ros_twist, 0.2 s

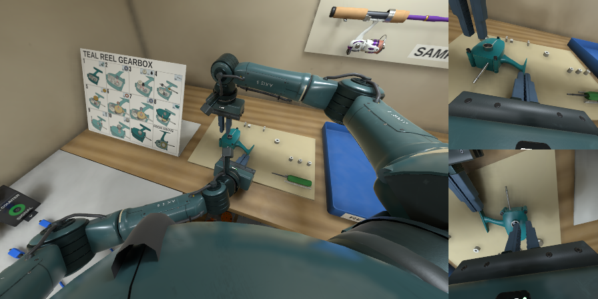R 521 -185 78, 0 0 -100, 69 73 0, 12. L 412 -216 29, 64 -69 -34, -74 -68 0, 2. Base. Head -20 49. Camera 103 -27 478, 62 -23 -75, -35 -94 0

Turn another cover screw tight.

right_twist: {linear: {x: -0.015, y: 0.038, z: 0.001}, angular: {x: -0.01, y: -0.01, z: 2.00}}
right_gripper: {position: 0.012}
left_twist: {linear: {x: 0.000, y: 0.000, z: 0.000}, angular: {x: 0.00, y: 0.00, z: 0.00}}
left_gripper: {position: 0.003}
cmd_vel: {linear: {x: 0.000, y: 0.000}, angular: {z: 0.00}}
head: {pan: 0.00, tilt: 0.00}
